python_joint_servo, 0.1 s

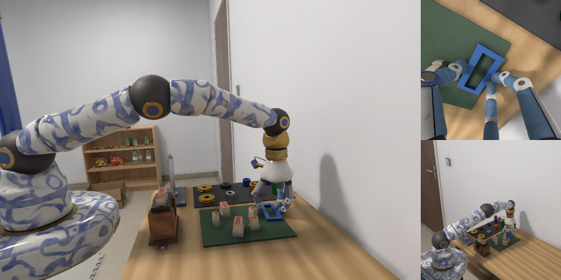R joints 18 66 40 54 -39 69 23, 687 -20 21, 3 -1 -100, 99 -13 3, 30, tips 0 -51 147, 7 6 147, -7 5 147. Torso joints 481. Base. Camera 413 -584 340, 15 97 -18, 99 -16 -6
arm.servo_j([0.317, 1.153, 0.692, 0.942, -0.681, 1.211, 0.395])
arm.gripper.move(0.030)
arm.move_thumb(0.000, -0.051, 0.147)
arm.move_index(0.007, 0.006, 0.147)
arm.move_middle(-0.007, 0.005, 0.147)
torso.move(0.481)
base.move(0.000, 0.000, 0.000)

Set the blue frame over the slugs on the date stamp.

arm.servo_j([0.317, 1.153, 0.692, 0.941, -0.681, 1.211, 0.395])
arm.gripper.move(0.013)
arm.move_thumb(0.000, -0.032, 0.144)
arm.move_index(0.001, -0.006, 0.141)
arm.move_middle(-0.001, -0.005, 0.141)
